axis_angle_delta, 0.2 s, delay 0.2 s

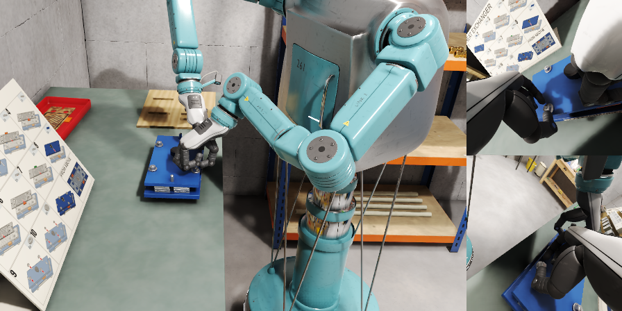R 391 -98 59, 0 0 -100, 22 97 0, 8, tips 17 31 107, 18 63 108, 7 44 74. L 444 15 59, 0 -1 -100, -100 -2 0, 8, tips 18 -31 107, 18 -63 108, 7 -43 74. Base. Camera 799 900 635, -40 -78 -49, -90 43 5

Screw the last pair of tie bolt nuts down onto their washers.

right position: 0.1 0.0 0.0; rotation: 0.03 -0.34 0.94 1.0; gripper: 0.8; thumb: 0.0 -0.1 0.0; index: 0.1 0.0 0.0; middle: 0.0 0.0 -0.1
left position: -0.1 0.0 -0.1; rotation: 0.18 0.06 0.98 2.1; gripper: 0.8; thumb: 0.0 0.1 0.0; index: 0.0 0.0 0.0; middle: 0.0 0.0 0.0
base: 0.0 0.0 0.0
